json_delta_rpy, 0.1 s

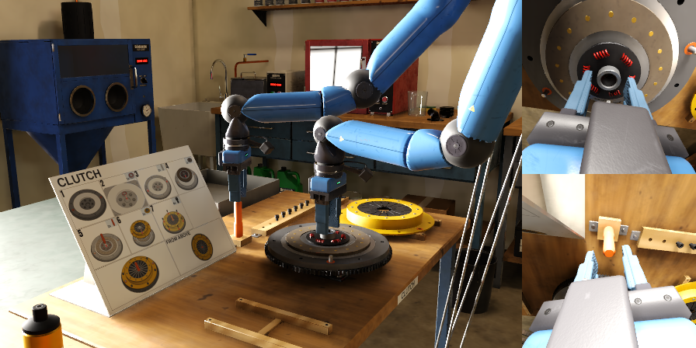R 634 -206 955, 0 0 -100, -21 -98 0, 40. L 407 -60 920, 0 0 -100, -49 -87 0, 50. Base. Camera 488 1207 1343, 6 -97 -23, -100 -6 -1

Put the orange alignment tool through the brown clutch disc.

{"right": {"position": {"x": 0.1, "y": 0.5, "z": -11.0}}, "left": {"position": {"x": 1.2, "y": 6.7, "z": 15.7}, "grip": 0.64}}
